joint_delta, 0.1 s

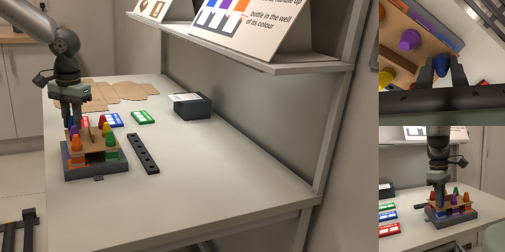R joints -98 48 -78 132 62 55 116, 335 215 92, 0 0 -100, -69 72 0, 25. Torso joints 526. Base. Camera 292 -695 465, 37 84 -39, 92 -38 5

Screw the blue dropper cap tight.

R485564459501546559740495 T501 B500500500
